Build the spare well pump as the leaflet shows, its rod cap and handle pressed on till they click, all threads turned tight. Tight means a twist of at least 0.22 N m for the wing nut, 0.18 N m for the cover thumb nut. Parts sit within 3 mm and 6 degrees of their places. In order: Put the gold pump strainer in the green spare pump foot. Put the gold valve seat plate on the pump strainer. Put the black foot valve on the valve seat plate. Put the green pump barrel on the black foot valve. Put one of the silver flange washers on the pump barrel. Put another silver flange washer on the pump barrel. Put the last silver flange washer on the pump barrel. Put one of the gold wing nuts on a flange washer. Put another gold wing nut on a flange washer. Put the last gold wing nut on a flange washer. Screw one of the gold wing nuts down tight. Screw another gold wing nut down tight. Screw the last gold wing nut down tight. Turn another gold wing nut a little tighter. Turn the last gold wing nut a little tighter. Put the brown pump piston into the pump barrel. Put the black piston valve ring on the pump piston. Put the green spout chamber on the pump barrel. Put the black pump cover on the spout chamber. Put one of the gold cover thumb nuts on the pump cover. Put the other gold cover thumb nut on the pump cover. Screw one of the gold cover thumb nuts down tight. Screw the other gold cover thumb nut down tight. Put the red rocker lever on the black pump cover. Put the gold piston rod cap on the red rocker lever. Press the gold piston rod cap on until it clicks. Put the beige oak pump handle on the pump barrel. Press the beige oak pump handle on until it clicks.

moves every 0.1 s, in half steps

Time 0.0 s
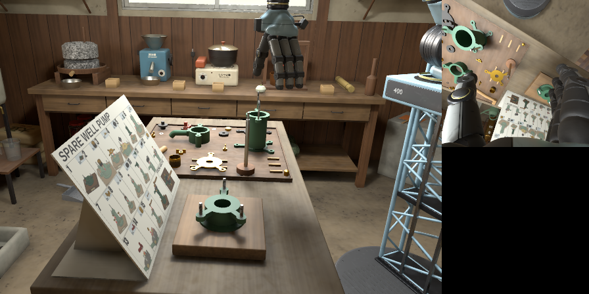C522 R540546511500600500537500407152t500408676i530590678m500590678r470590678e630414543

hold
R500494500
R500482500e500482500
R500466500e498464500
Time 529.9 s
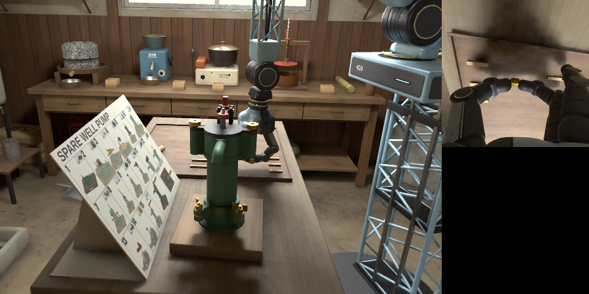C522 R528617517493600499400493496011t500481657i530599675m500515660r470601674e546433518

hold
R500508500
R500516500
R500516500
R500510500
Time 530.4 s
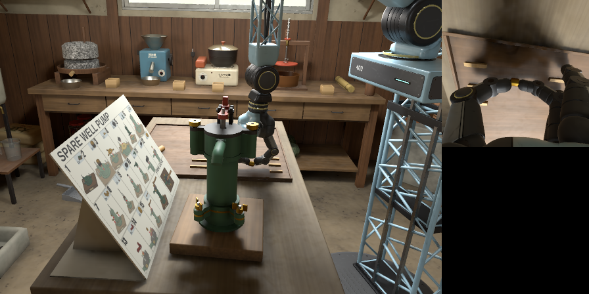C522 R528619517493600500400493496011t500481657i530599675m500515660r470601674e544436517

R500508500
R500506500
R500504500
hold
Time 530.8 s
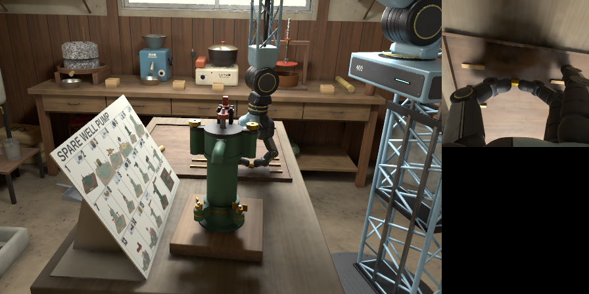C522 R528621517493600500400493496011t500481657i530599675m500515660r470601674e543437517

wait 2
R500502500
R500504500
R500504500
hold
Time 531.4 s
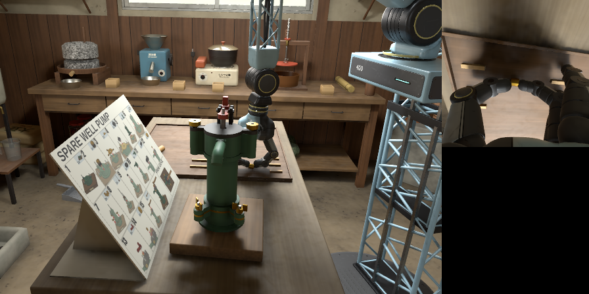C522 R528621517493600499400493496011t500481657i530599675m500515660r470602674e543437517

hold
Rt500502499m500496498r500501500
Rt500499500m500499500
Rm500501500
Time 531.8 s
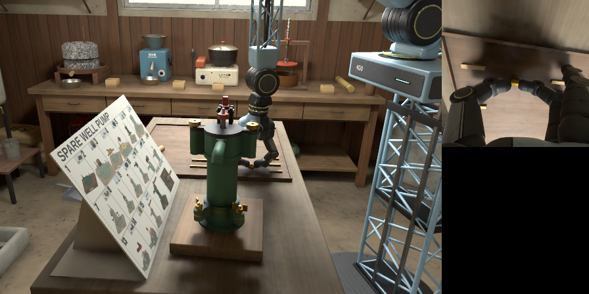C522 R528621517493600499400493496012t500480657i530599675m500515660r470602674e543437517

Rt500499500
Rt500499500m500501500r500499501
Rt500498500i500502499m500502500r500501500
Rt500495500i500505497m500506500r500504498
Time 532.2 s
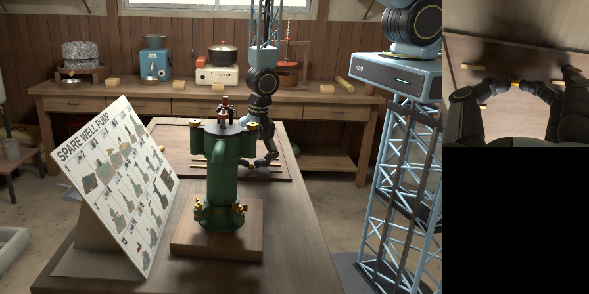C522 R528621517493600499400493496016t500478657i530600674m500517660r470603674e543437517

Rt500496500i500506497m500505500
Rt500498500i500505497m500503500
Ri500507496r500506496
R500494500t500501500i500512492r500507495
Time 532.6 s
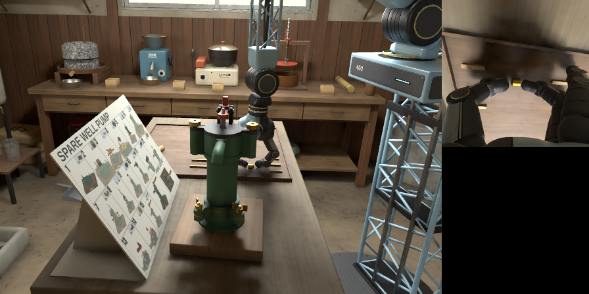C522 R528621517493600500400493496022t500476657i530608670m500521660r470607671e543438517

R500486500i500513491r500513491
R500480500500488500500i500510492r500509493
R502480502500466498500t500500501i500507494r500515488
R500482502500448498500i500505496
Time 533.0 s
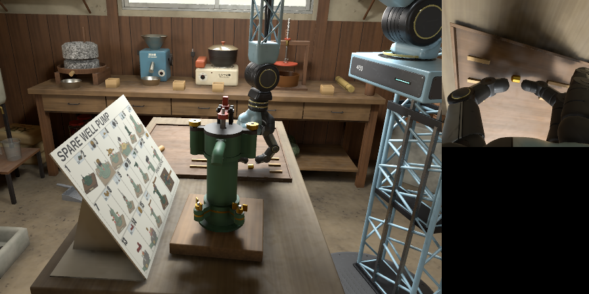C522 R528617517494600499402494479022t500476658i530619662m500521660r470617664e545434518

R498488500500434498500
R500494500500428496500i500505496
R500496500502426496500i500503497r500503497
R500494502502426498500
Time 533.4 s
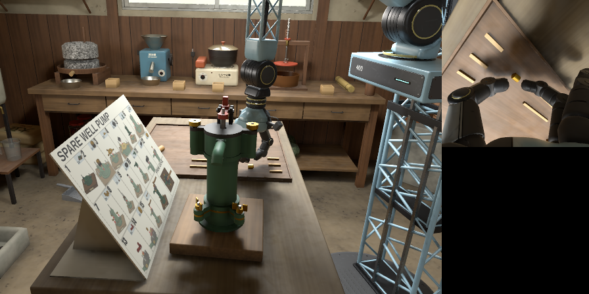C522 R528616517497600498428496431022t500476658i530623659m500521660r470623659e545433523

R500494500502428498500i500502498
R500494500502428498500i500504496r500503497
R500494500502428498500i500504496
R502494498502430498500r500504496
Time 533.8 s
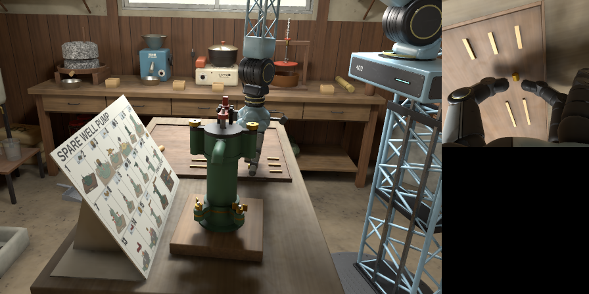C522 R528615517499600498469498405022t500476658i530622659m500521660r470622660e546432528

R502494498502432498500
R500496500502448500500i500504496
R500498500502472500500
R502498498500490500500
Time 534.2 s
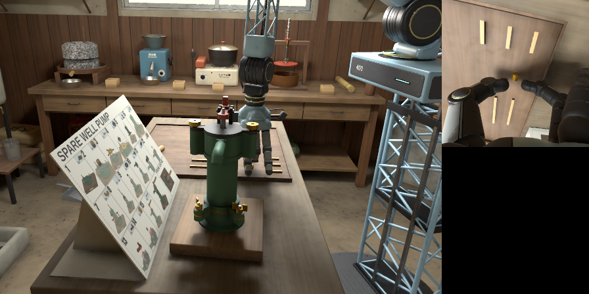C522 R529614517500600500508500400022t500476658i530622659m500521660r470622659e546431530

R500498500500498500500
R500500502
hold
hold
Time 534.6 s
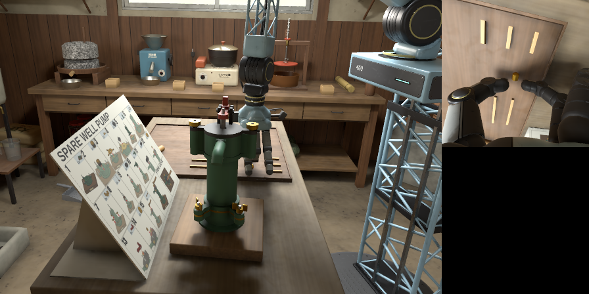C522 R529614517500600500508500400022t500476658i530622659m500521660r470622659e546431530

hold
R500518498500514500500
R501536494500524500500
R501538494500518500500
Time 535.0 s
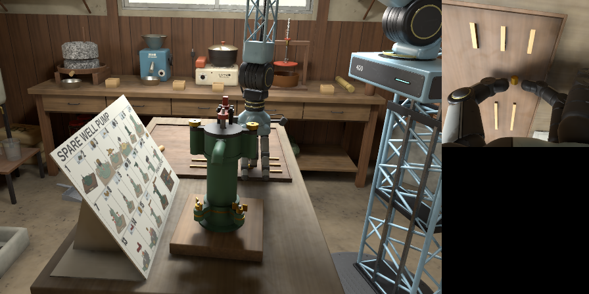C522 R529619516500600500498500400022t500476658i530622659m500521660r470622659e544435526

R500530498
hold
R500504500
R500500500
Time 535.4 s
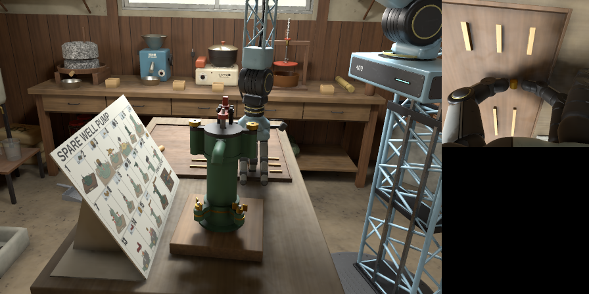C522 R529621516500600500496500400022t500476658i530622659m500521660r470622659e542438522

hold
Rt500502500i500503497m500498500r500503497
Rt500505500m500495500
Rt500505500
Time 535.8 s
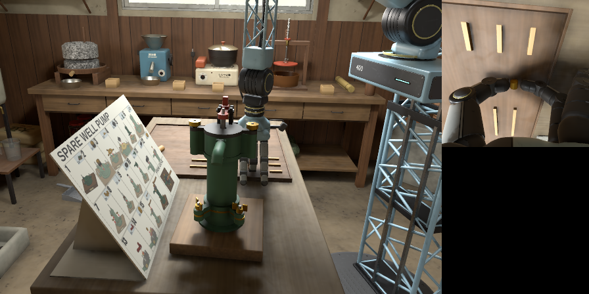C522 R529621516500600500496500400016t500479658i530621660m500518660r470621660e542438522

Rt500504500i500503497m500495500
Rt500504500m500495500
Rm500495500
Rt500499499m500499499
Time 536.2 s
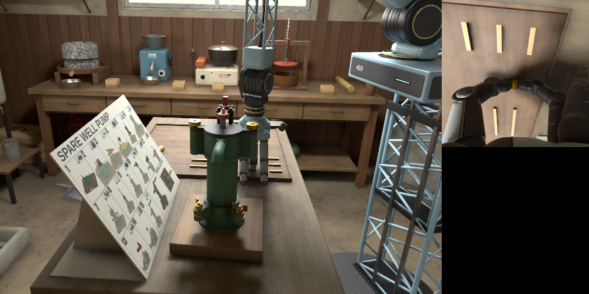C522 R529621516500600500496500400009t500482659i530621661m500514661r470621660e542438522

Rt500501498i500503497m500496498r500502498
R500500500t500502498i500500499m500496497r500499500
R500492500t500503498i500499501m500495498r500498501
R500482500t500503499i500499501r500499501
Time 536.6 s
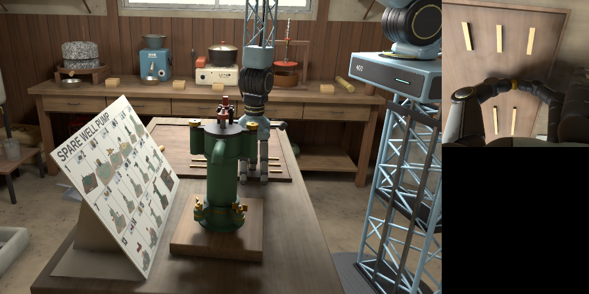C522 R529620516500600500496500400009t500481657i530617664m500513660r470615665e542437522

R500474500r500501499
R500472500t500504498i500498501m500494497r500501499
R500472500t500505498i500497502m500493497r500498501
R500474502i500496503r500494504
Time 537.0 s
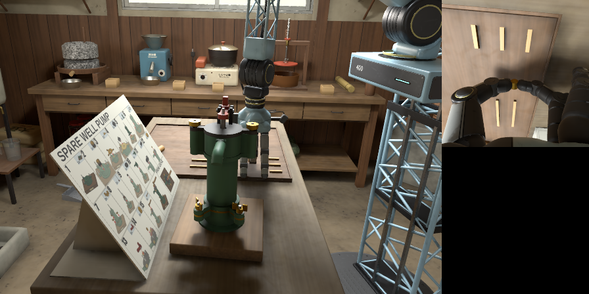C522 R529614516500600500496500400008t500482658i530615665m500513660r470615665e545432527

R500482500t500506498i500492505m500492496r500492505
R500490500t500506497i500492505m500490495r500492505
Rt500507497i500493505r500492505
Ri500492505r500492505
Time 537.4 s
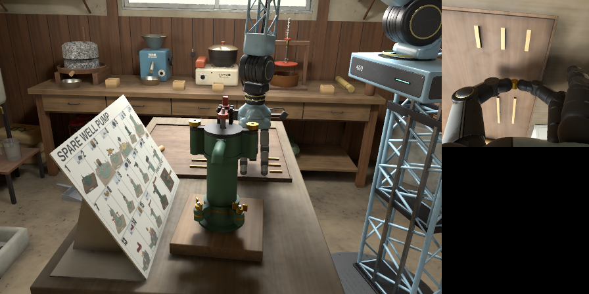C522 R529612516500600500496500400008t500482658i530607671m500513660r470605671e547430529

Rm500489494r500492504
Ri500498501
R500496500i500498501r500496502
R500476500500494500500r500496502
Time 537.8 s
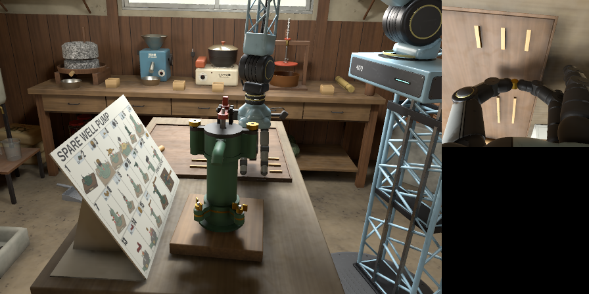C522 R529612516500600500497500400008t500482658i530601674m500513660r470598675e547430530

R500452500500488500500
R500430502500478500500
R500418500500468500500
R500414500500462500500
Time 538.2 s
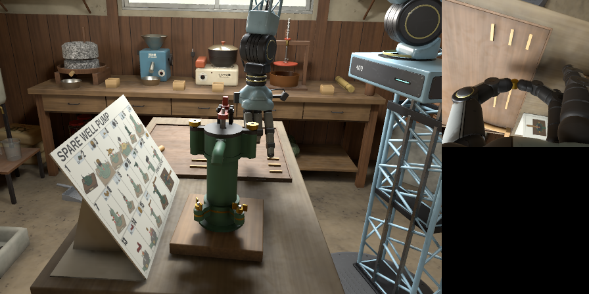C522 R529596516500600501516501401008t500482658i530601674m500513660r470595676e556420541

R500414498498456498500
R498414496498452498500
R497414494500448498500
R496414483505444491500
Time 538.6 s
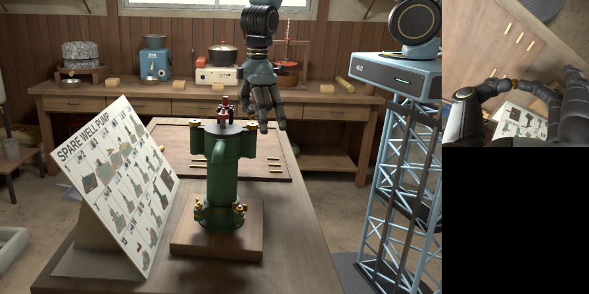C522 R529577515501600502552501414008t500482658i530601674m500513660r470595676e570411555

R493416475512442481500
R492420469519442476500
R490424461525440477500
R494426451531440477500
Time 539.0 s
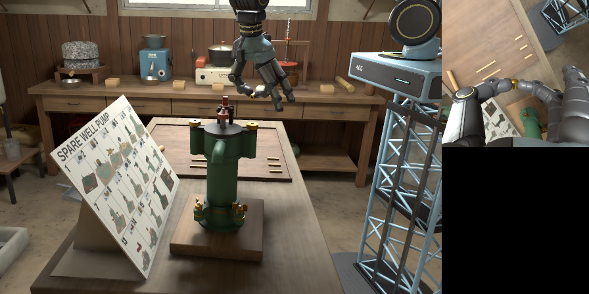C522 R527559508512597520584501446008t500482658i530601674m500513660r470595676e572409556

R494430445537440478500e463516433
R493436443540444483500e456522430
R494442445542446489500e461522421
R496446445543450493500e470518410
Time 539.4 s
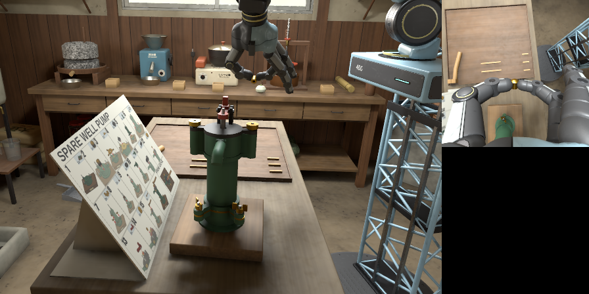C522 R526545498508586551599500485008t500482658i530601674m500513660r470595676e565412542

R498448447543454497500e479516405
R496448447544454501500e487514406
R496450445544456505500
R497452441545458507500
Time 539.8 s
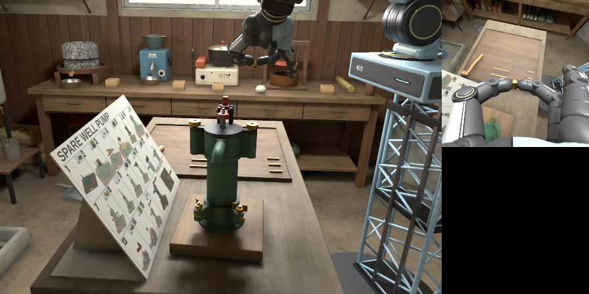C522 R524533487486566574598500518008t500482658i530601674m500513660r470595676e563415523

R493454437545460511500
R490458432545462515500
R484466428544468519500
R481474423542476521500e484552397
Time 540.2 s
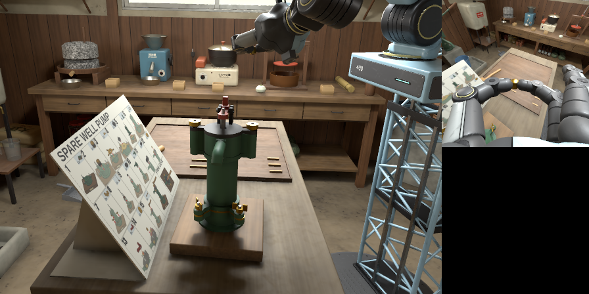C522 R521524472460537584590500543008t500482658i530601674m500513660r470595676e562420502

R482486431534486516500
R482494446525494513500e495544421
R483498456521498512500e518530417
R483500454521498512500e535522407
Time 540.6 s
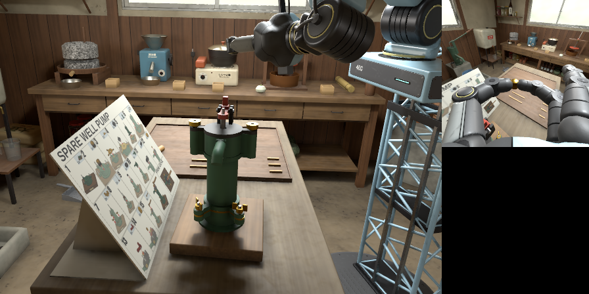C522 R517521461455517588589500546008t500482658i530601674m500513660r470595676e561429484

R482502448519498510500e541526404
R480506445517498510500e543530406
R476512445515498510500e539540410
R473522436511498507500e539550408
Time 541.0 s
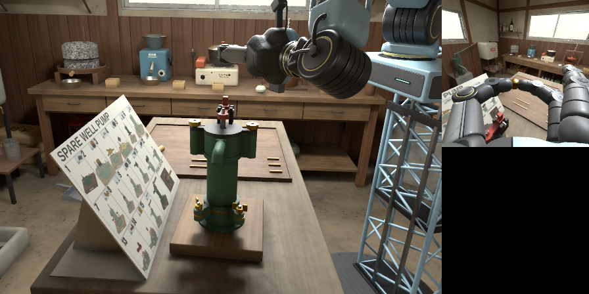C522 R512523449454503589589500546008t500482658i530601674m500513660r470595676e570436464

R470536432508498503500e543556408
R473552438504498502500e538564414
R477562453e535564425
R481564472e533556437
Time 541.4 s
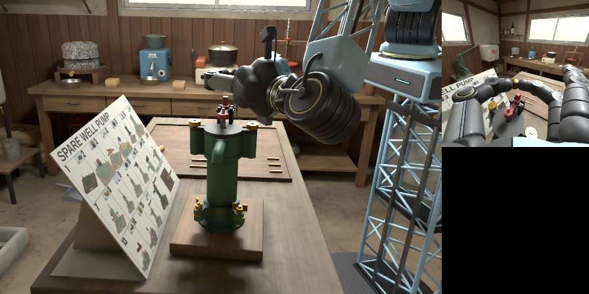C522 R506532438455499589589500545008t500482658i530601674m500513660r470595676e577450446

R487556486e534544448
R493544495e531532459
R496532498e528522471
R498518500e522512480
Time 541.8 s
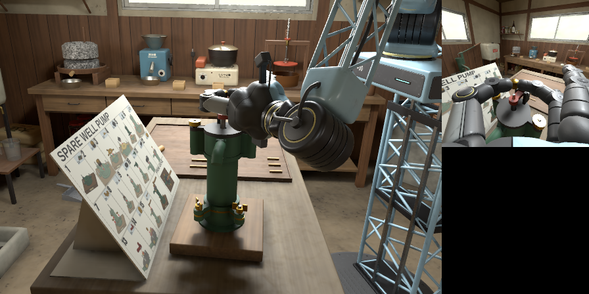C522 R504543435454499589589500546008t500482658i530601674m500513660r470595676e584458436

R500508500e517504488
Re517500490
hold
hold
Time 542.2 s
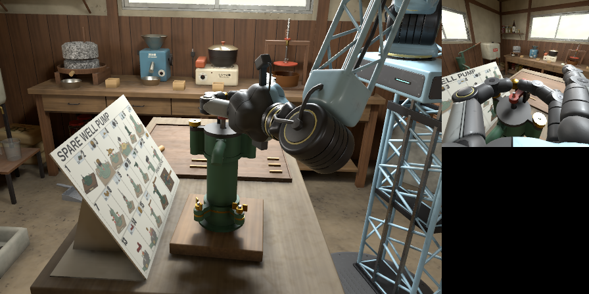C522 R504543435454500589589500546008t500482658i530601674m500513660r470595676e587459434

hold
R500506502
R502514500
R500516500
R500512500
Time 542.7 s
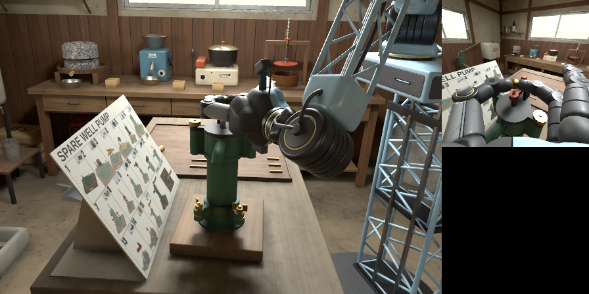C522 R504546435454500589589500546008t500482658i530601674m500513660r470595676e587461433

R500508502
R500506502
R500504502
R500504500
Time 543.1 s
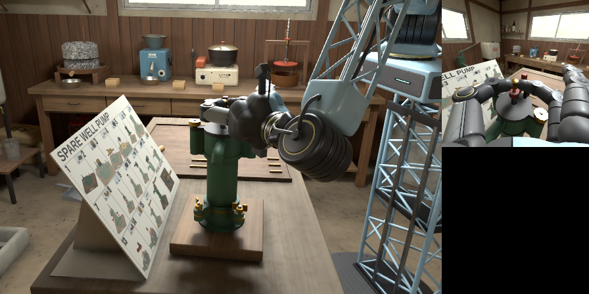C522 R504547435454500589589500546008t500482658i530601674m500513660r470595676e586462433

R500504500
hold
hold
hold
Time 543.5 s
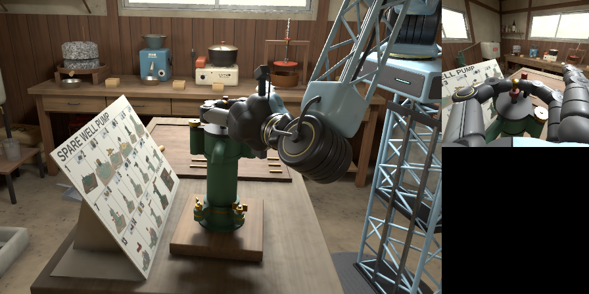C522 R504548435454500589589500546008t500482658i530601674m500513660r470595676e586462433

hold
R502502500
R502504500
R500504500
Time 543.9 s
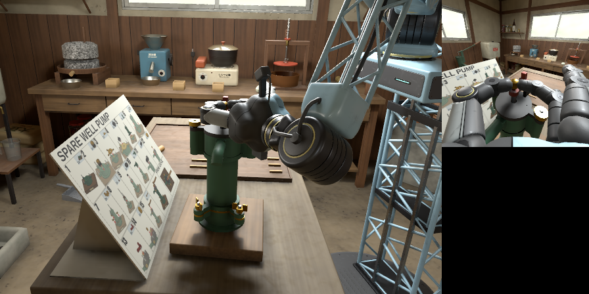C522 R504548435454500589589500546008t500482658i530601674m500513660r470595676e586463432

R500504502
hold
hold
hold
R500502500
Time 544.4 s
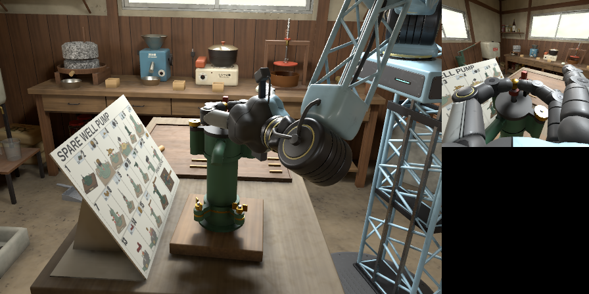C522 R504549436454500589589500546008t500482658i530601674m500513660r470595676e586463432

R500504500
R500506500
hold
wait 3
Rt500503499i500499500m500494497
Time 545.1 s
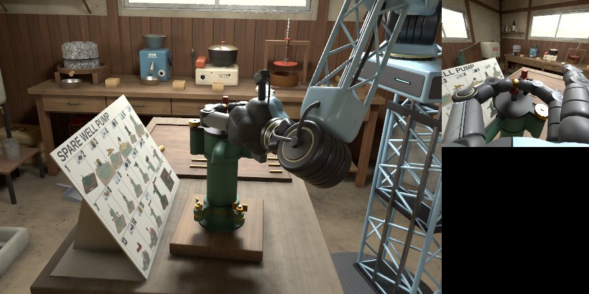C522 R504550435454500589589500546008t500482658i530601674m500513660r470595676e586464432

Rt500500499i500499500m500499500
Rt500499500i500501500m500501500
hold
Rt500498500m500502500
